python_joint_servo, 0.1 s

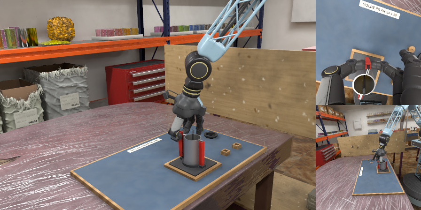R joints -14 39 6 105 -25 24 123, 757 201 119, 27 -2 -96, 10 -99 5, 7, tips 0 -17 157, 30 95 176, 0 13 159, -30 95 177. Torso joints 508. Base. Camera 200 962 523, 63 -72 -29, -76 -65 -3
arm.servo_j([-0.239, 0.680, 0.107, 1.828, -0.432, 0.414, 2.152])
arm.gripper.move(0.007)
arm.move_thumb(0.000, -0.017, 0.157)
arm.move_index(0.030, 0.095, 0.176)
arm.move_middle(0.000, 0.013, 0.159)
arm.move_ring(-0.030, 0.095, 0.177)
torso.move(0.508)
base.move(0.000, 0.000, 0.000)

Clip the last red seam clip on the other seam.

arm.servo_j([-0.256, 0.677, 0.087, 1.833, -0.425, 0.414, 2.185])
arm.gripper.move(0.000)
arm.move_thumb(0.000, -0.005, 0.151)
arm.move_middle(0.000, -0.008, 0.147)
arm.move_ring(-0.030, 0.094, 0.177)
